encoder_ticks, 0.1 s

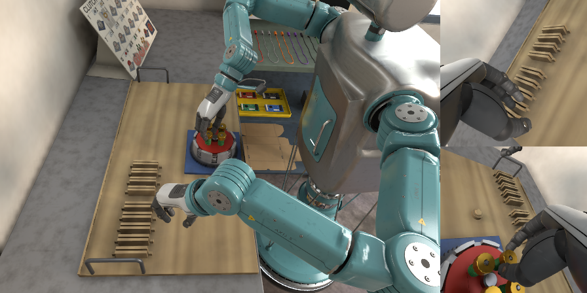R joints 110 17 -102 110 62 -56 64, 467 59 962, 2 3 -100, 74 67 3, 9, tips 13 29 124, 18 63 126, 6 44 74. L joints 83 71 -68 104 82 -61 6, 539 338 975, 0 1 -100, -90 44 0, 25, tips 15 -27 124, 24 -67 125, 6 -67 125. Torso joints 261. Base. Camera 508 676 1552, -9 -69 -72, -100 4 8
3297,2242,888,3298,2748,1416,2772,9,13,29,124,18,63,126,6,44,74,2994,2852,1277,3228,2981,1351,2118,25,15,-27,124,24,-67,125,6,-67,125,261,0,0,2048

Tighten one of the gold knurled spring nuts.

3297,2244,888,3297,2748,1415,2771,7,14,29,124,15,65,126,6,43,74,2994,2852,1277,3228,2980,1350,2118,26,15,-26,124,24,-67,125,6,-66,125,261,0,0,2048
